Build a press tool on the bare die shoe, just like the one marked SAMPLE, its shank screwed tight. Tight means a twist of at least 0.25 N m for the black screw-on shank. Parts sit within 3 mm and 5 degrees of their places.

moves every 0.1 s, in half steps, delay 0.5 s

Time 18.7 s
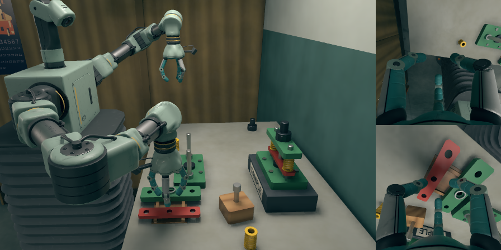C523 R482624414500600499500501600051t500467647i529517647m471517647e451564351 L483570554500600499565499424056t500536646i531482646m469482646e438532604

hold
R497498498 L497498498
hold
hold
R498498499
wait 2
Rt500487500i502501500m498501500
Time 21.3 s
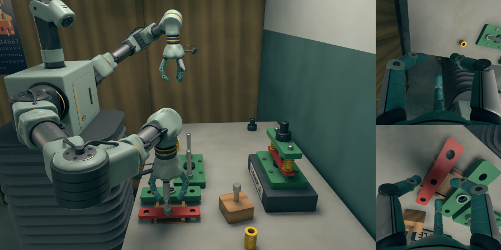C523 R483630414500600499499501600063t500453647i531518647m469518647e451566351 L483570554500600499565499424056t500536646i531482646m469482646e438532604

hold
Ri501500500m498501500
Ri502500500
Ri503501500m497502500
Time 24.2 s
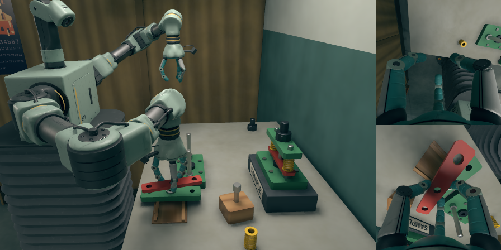C523 R485616423500600500474500597044t500474649i525521651m475521650e457560357 L483570554500600499565499424056t500536646i531482646m469482646e437532605

R513472561500450500500
R513484561500450500500
R513490561501450498500
R512494563501452498500
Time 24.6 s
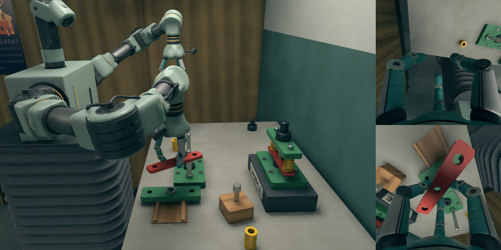C523 R488604433500600500448500585044t500474649i525521651m475521650e464551366 L483570554500600499565499424056t500536646i531482646m469482646e438532605

R512494563501452498500
R512494563501450498500
R513494561501450498500
R513496561501450498500
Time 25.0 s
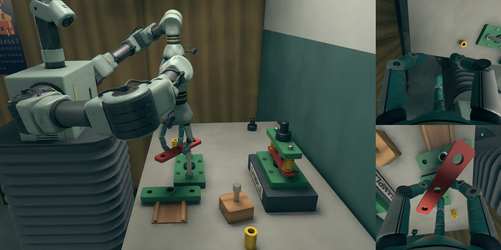C523 R490600444499600500426499567044t500474649i525521651m475521650e470546375 L483570554500600499565499424056t500536646i531482646m469482646e437532605

R512496560500450500500
R512498560500452500500
R511500557500454500500
R510506549501460498500
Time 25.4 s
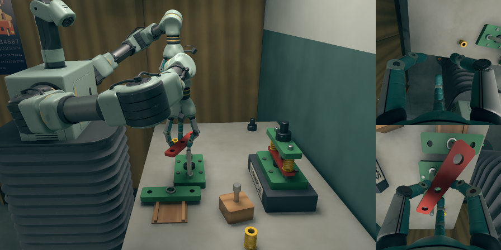C523 R493600454500600500410500543044t500475649i525521651m475521650e475544385 L483570554500600499565499424056t500536646i531482646m469482646e437532605

R506512536501470498500
R502514521501482498500
R500512507
R499504502500496500500
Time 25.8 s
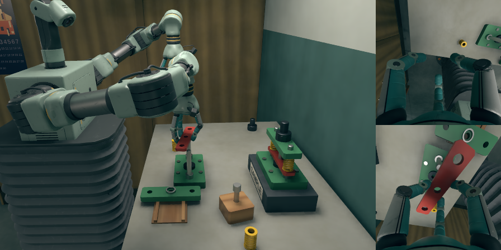C523 R495600465499600500401499516044t500475649i525521651m475521650e478542395 L483570555500600499565499424056t500536646i531482646m469482646e437532605

hold
hold
hold
hold
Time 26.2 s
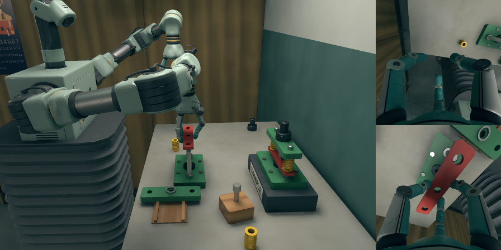C523 R496603471500600500400500500044t500475649i525521651m475521650e480543402 L483570555500600499565499424056t500536646i531482646m469482646e437532605

hold
hold
R496494495
hold
hold
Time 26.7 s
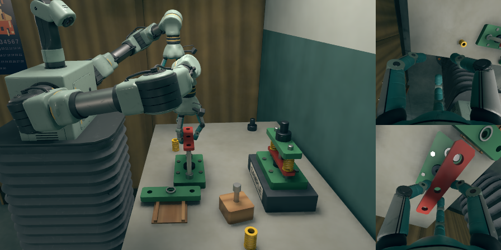C523 R497604471500600500400500499044t500475649i525521651m475521650e481543402 L483570555500600499565499424056t500536646i531482646m469482646e437532605

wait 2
R498498499
R500500497500502503500
R500504497
R498506496499502504500
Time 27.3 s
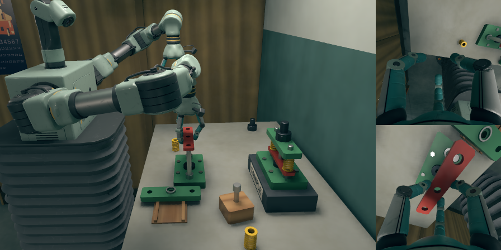C523 R497603471500600500400500499044t500475649i525521651m475521650e481543402 L483570555500600499565499424056t500536646i531482646m469482646e437532605

R497508498500502503500
R497508498
R497508498
R497506498
R497504498
hold
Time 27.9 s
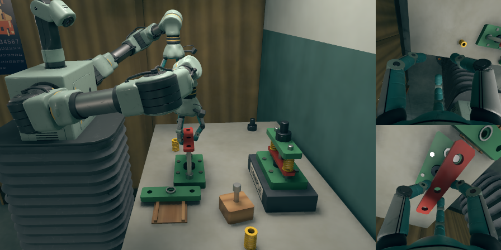C523 R497605470498600500400498500044t500475649i525521651m475521650e481544402 L483570555500600499565499424056t500536646i531482646m469482646e437532605

R497498498
hold
hold
hold
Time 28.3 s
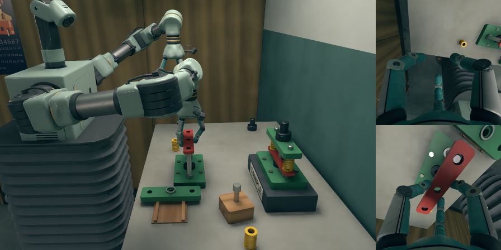C523 R497607471497600500400497500044t500474649i525521651m475521650e481546402 L483570555500600499565499424056t500536646i531482646m469482646e437532605

R497504498
R497516498
R497536498
R497554498
R497568498
R497574498
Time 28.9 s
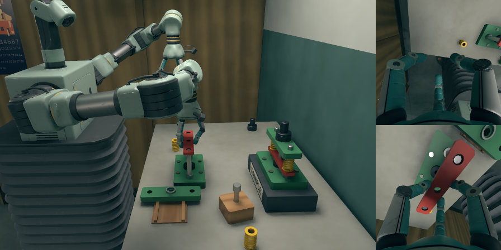C523 R497607471497600500400497500044t500474649i525521651m475521650e481546402 L483570555500600499565499424056t500536646i531482646m469482646e437532605

R497568498
R497558498
R497540498
R497524498
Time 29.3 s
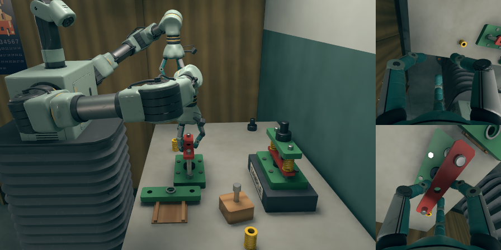C523 R497613471497600500400497500044t500474649i525521651m475521650e482550402 L483570555500600499565499424056t500536646i531482646m469482646e437532605

R497510498
hold
hold
R497498498t500514496i497494499m503494499 Lt500496500i498502500m503501500
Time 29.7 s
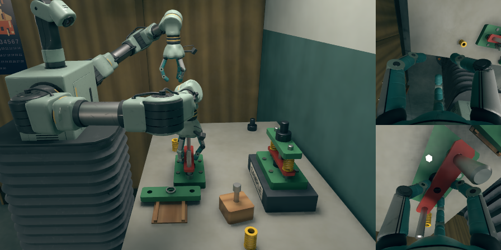C523 R497625471497600500400497500044t500474649i525521651m475521650e482558402 L483570555500600499565499424056t500536646i531482646m469482646e437532605

Rt500505499i499497500m501497500 L498500496i497502500m503502500
Rt500499500i501500500m499500500 L498508489t500497500
R497496498t500498500i502501500m498501500 L496522478503498500500t500496499i494503499m506503499
R500484497t500497499i504501499m496501499 L497544459503494500500t500500501i499500500m501500500
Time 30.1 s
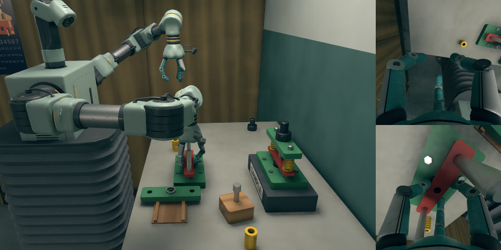C523 R497629471497600500400497500044t500474650i525521651m475521650e482560402 L483570555500600499565499424056t500536646i531482646m469482646e437532605

R500464497t500497499i505502499m495502499 L497566442503492500500t500496499i496502499m505502499
R499428494t500492498i507500498m493500498 L498584427500490500500t500502501i501499501m498499501
R497398490501502498500t500486497i510501497m489501497 L495592420500490500500
R493378475500508497500t500485498i511502498m488502498 L495596418498488499500i502499501
R489374457499514494500i508502498m492501498 L495598418498488499500t500501500e565568463
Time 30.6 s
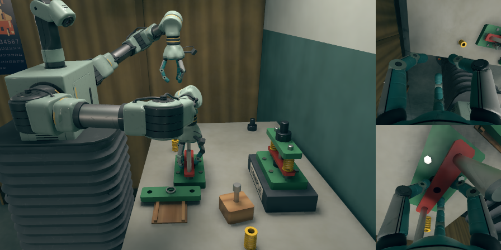C523 R496628471497600500400497500047t500472650i525522651m475522650e482560402 L483571553500600500565500424048t500531646i528484646m472484646e438533604

R484384432499524494500i504501499 L495598418498490499500
R481396410500530497500 L495598418500490500500
R477410391500536500500t500500499i500499500 L495596420500490500500
R476416382500540500500m500499500 L496590423500490500500
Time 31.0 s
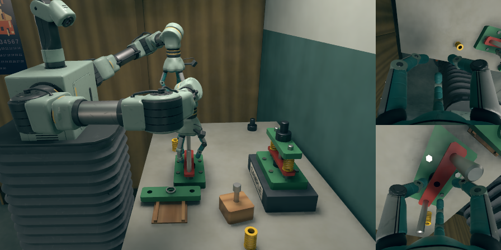C523 R497619470498600500400498501061t500463648i533522649m468523648e482554401 L483584543500600501569501428046t500531647i527484646m473485646e446539601

R475422377500542500500t500501500 L495576438498492499500
R474422378500544500500 L495560455498494499500
R474424378499544502500 L496540478
R474424378499542502500 L497524490
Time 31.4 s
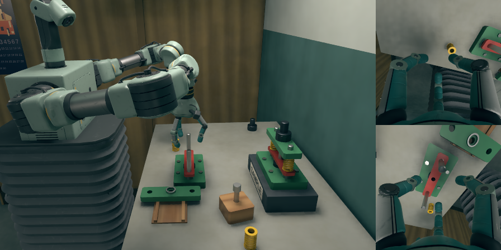C523 R495600461501600500401501512077t500453647i540524647m460524647e478542392 L483601530500600501573500432048t500532647i527484646m472484647e457549594

R474426381499540502500
R477430388499538502500
R481442410499532502500
R486458434500524500500
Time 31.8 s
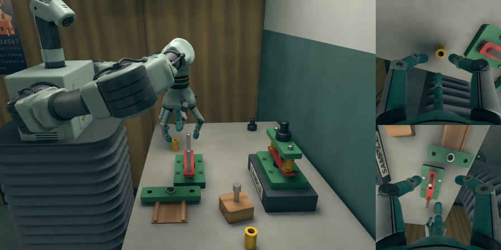C523 R492587441501600501406501535076t500454647i540523647m460523646e467535375 L482614519500600501577500436048t500532647i527484646m472484647e464558587

R491474461498514499500
hold
hold
hold
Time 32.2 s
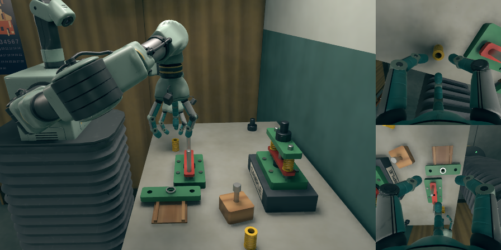C523 R488575421500600500417500556076t500454647i540523647m460523646e454530361 L482618518500600500577500436048t500532647i527484646m472484647e465561586

hold
L497498500
hold
R498498503
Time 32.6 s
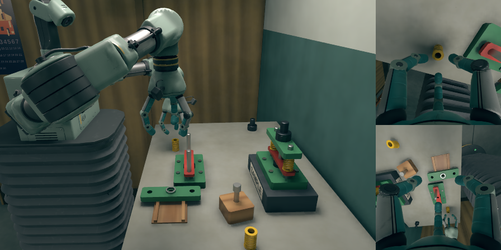C523 R486570413501600500423500564076t500454647i540523647m460523646e448528356 L482618518500600500577500436048t500532647i527484646m472484647e465561586

hold
hold
R498498503
hold
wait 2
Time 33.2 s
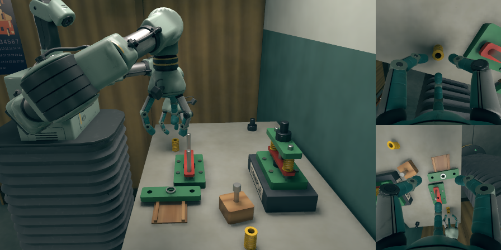C523 R486570413501600500424501564076t500454647i540523647m460523646e447528356 L482618518500600500577500436048t500532647i527484646m472484647e465561586

L497506500
L499516502
L499534502
L499548502499500502500
L496554502
L496550502
L497538500
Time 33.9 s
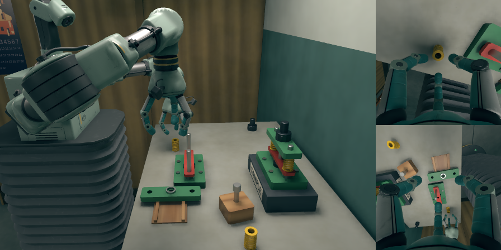C523 R486570413501600500424501564076t500454647i540523647m460523646e448528356 L482618518500600500577500436048t500532647i527484646m472484647e465561586

L497524500
L497512500
L499504502
hold
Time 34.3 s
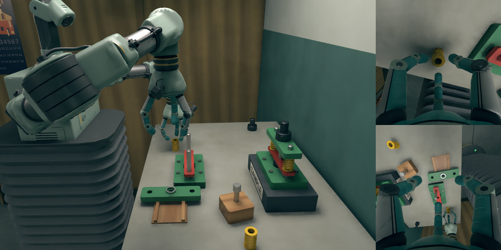C523 R486570413501600500424501564076t500454647i540523647m460523646e448528356 L482626518499600500577500436048t500532647i527484646m472484647e465565586

hold
L497498500
hold
Lt500495500i496502500m505503500
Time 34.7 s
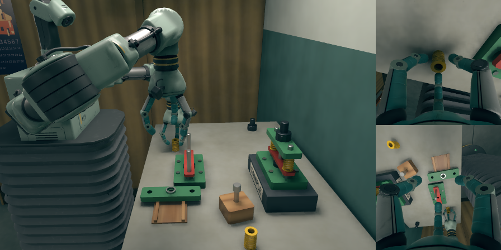C523 R486570413501600500424501564076t500454647i540523647m460523646e448528356 L482631518500600500577500436048t500532647i527484646m472484647e465569586

hold
Lt500495500i496502500
Lt500495500i496502500m505503500
Lt500495500i496502500m505503500
Lt500495500i496502500m505503500
Lt500495500i496503500m505503500
Lt500499500i496503500m505503500
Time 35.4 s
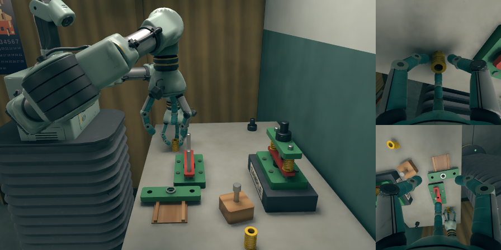C523 R486570413501600500424501564076t500454647i540523647m460523646e448528356 L482631518500600500577500436041t500529647i525485646m475486647e464569586

Lt500498499i500501500m502501499
Lt500492497i492505496m509505495
Lt500486494i485509492m516509491
Lt500482492i479511489m521512488
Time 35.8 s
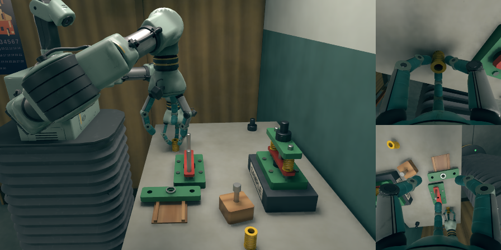C523 R486570413501600500424501564076t500454647i540523647m460523646e448528356 L482631518500600500577500436030t500523647i521488646m481489647e464569586

L497490500i480511489m520512488
L498474499t500484492
L503448492t500489495i487508493m514509493
L508418481501496498500
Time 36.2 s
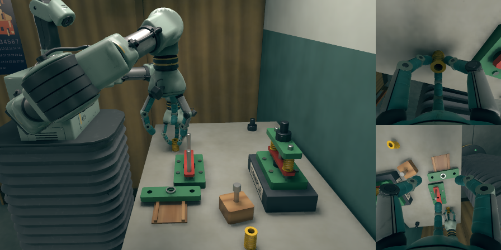C523 R486570413501600500424501564076t500454647i540523647m460523646e448528356 L482631518500600500577500436027t500522647i520489647m482489647e465569586

L518398461500494500500i486508493
L527388441500490500500t500487494i484509492m516511491
L533388426500488500500t500486494i482510491m518512490
L537390416500486500500t500484492i480511489m520513488
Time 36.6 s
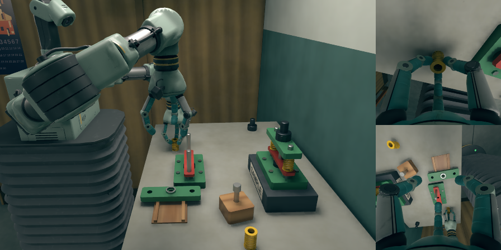C523 R486570413501600500424501564076t500454647i540523647m460523646e448528356 L482630518499600500577500436025t500520646i519489646m483490646e465568586

L539396410500486500500i481511489
L542404407500484500500
L540428413500486500500t500485493
L533458426500488500500
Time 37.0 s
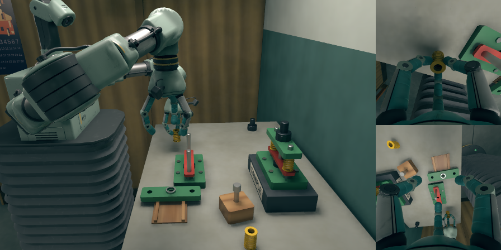C523 R486570413501600500424501564076t500454647i540523647m460523646e448528356 L485616513500600500579500439025t500520646i519489646m483490647e468560581

L524486446498490499500
L514502470
L505506489
hold
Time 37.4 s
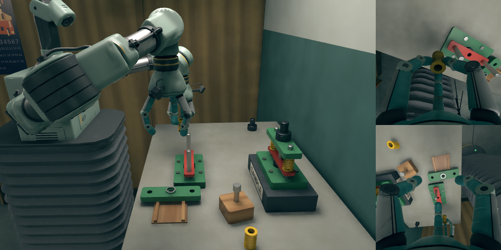C523 R486570413501600500424501564076t500454647i540523647m460523646e448528356 L492599499500600500584501445025t500520646i518489646m483490646e476548566

hold
hold
hold
hold
